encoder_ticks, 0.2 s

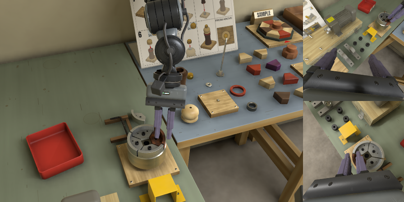R joints 82 63 -101 115 -47 -15 -87, 493 -238 123, 36 30 -88, 65 -76 1, 19. L joints 99 39 -116 90 -26 18 -107, 610 88 214, 25 -65 -72, -96 -25 -11, 94. Torso joints 661. Base. Camera 877 140 705, -50 -55 -66, -74 67 0
2980,2770,902,3355,1515,1881,1060,19,3177,2496,726,3077,1755,2251,826,94,661,0,0,2048

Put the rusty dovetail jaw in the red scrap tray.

2950,2779,898,3353,1568,1869,1047,19,3176,2496,726,3077,1756,2250,826,94,661,0,0,2048
